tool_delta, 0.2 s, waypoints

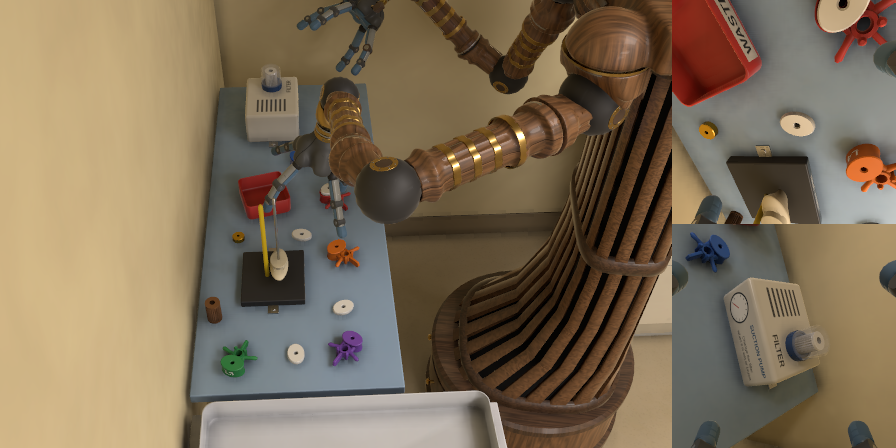R -23 1129 1794, -70 50 -51, -65 -15 74, 195, tips 0 -110 179, 109 0 179, 0 109 179, -109 0 179. L -72 1228 1320, -27 96 -4, 79 24 57, 191, tips 0 104 179, 146 0 158, 0 -106 179, -141 0 162. Base. Camera 1328, 0 71 71, 100 0 0

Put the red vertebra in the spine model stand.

R500500500t500500500i500500500m500500500r500500500 L504505491500500500493t500497500i500500500m500505500r495500495 B500500500
